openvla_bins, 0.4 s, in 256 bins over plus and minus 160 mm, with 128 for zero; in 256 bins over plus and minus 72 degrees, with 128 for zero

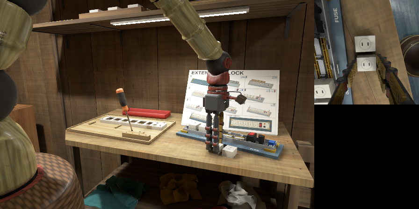R 209 135 752, 3 98 21, -63 18 -75, 45. Base. Camera 1130, -2 -98 -21

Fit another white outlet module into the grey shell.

137 86 132 128 128 128 69 128 128 128
